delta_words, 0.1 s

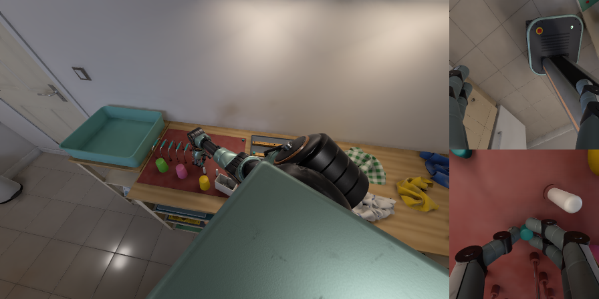R -136 779 525, 0 100 0, -48 0 -88, 6, tips 0 -12 145, 12 10 147, -12 12 147. L -238 734 -216, 6 100 -1, 75 -4 66, 126, tips 0 75 145, 12 -74 147, -12 -74 147. Base. Head -50 51. Camera 1681, 0 78 63, 100 0 0

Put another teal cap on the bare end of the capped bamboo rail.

R right 11 up 31 away 11 cw 1 close 6t500507497i500495498m500494498 L right 0 tipaway 0 B500500500 E500500
